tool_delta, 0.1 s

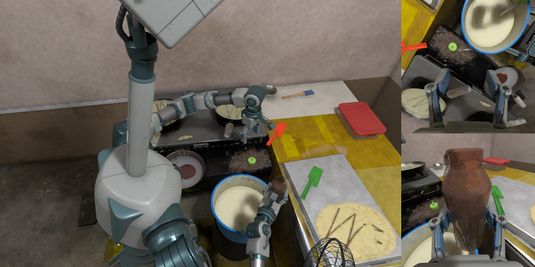R 264 951 536, 51 17 85, 86 0 -51, 59. L 168 843 747, 0 100 -1, -73 -1 -68, 68. Base. Camera 1133, -4 74 67, 100 6 0

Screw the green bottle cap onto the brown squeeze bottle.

R502499498500500500490 L499502499500500500500 B515502486
